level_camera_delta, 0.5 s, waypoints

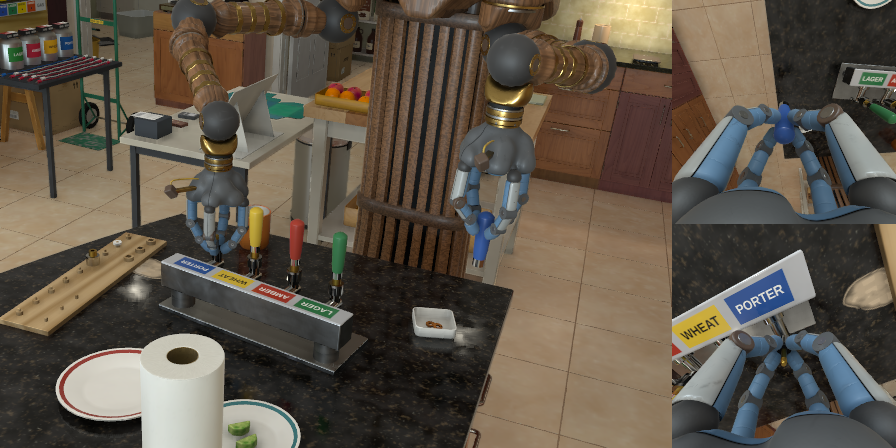R -205 729 1518, 0 100 0, 14 0 99, 14, tips 0 -16 178, 16 1 178, 0 18 178, -18 0 178. L 296 500 1196, 0 100 0, -94 0 -34, 22, tips 0 21 178, 20 0 179, 0 -21 179, -22 0 178. Base. Camera 860, 3 40 92, 100 -8 0

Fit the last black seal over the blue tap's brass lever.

R500500500500500500507t500496500i504500500m500504500r496500500 L500500500500500500485t498489495i485501492m500516492r517500491 B500500500
